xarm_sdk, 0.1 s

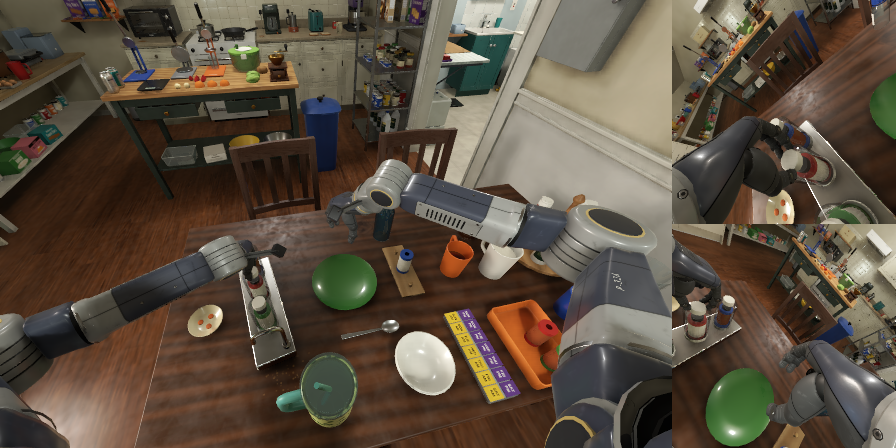R 571 -52 290, 0 0 -100, 85 53 0, 56, tips 15 11 125, 24 82 126, 6 83 126, -10 40 66, -22 39 60. L 538 204 185, 1 6 -100, -98 -19 -2, 22, tips 15 -26 124, 26 -65 126, 6 -62 124, -10 -43 56, -22 -42 51. Base. Camera 113 -4 778, 70 -5 -71, -7 -100 0
right.set_servo_cartesian([571.3, -51.7, 290.0, -180.0, -0.2, 121.8])
right.set_gripper_position(498)
right.move_thumb(15.0, 11.2, 124.6)
right.move_index(23.6, 82.1, 125.7)
right.move_middle(6.4, 82.8, 125.7)
right.move_ring(-10.0, 40.1, 65.8)
right.move_little(-21.6, 39.4, 59.6)
left.set_servo_cartesian([537.6, 203.6, 184.8, -178.7, 3.3, -78.9])
left.set_gripper_position(199)
left.move_thumb(14.6, -26.4, 124.4)
left.move_index(26.5, -65.3, 125.5)
left.move_middle(6.0, -62.4, 124.3)
left.move_ring(-10.1, -43.3, 55.6)
left.move_little(-21.9, -41.6, 50.7)
base.move(0.0, 0.0, 0.0)

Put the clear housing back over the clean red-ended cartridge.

right.set_servo_cartesian([572.4, -51.8, 289.3, -180.0, -0.3, 121.8])
right.set_gripper_position(497)
right.move_thumb(15.1, 10.7, 124.7)
right.move_index(23.6, 81.9, 125.7)
right.move_ring(-10.1, 40.0, 65.8)
right.move_little(-21.4, 39.4, 59.7)
left.set_servo_cartesian([539.7, 202.1, 183.6, -178.7, 3.3, -103.6])
left.set_gripper_position(63)
left.move_thumb(22.9, -67.5, 105.3)
left.move_index(21.5, -44.6, 117.9)
left.move_middle(5.2, -47.1, 116.9)
left.move_ring(-10.2, -43.6, 55.4)
left.move_little(-21.5, -41.6, 50.6)
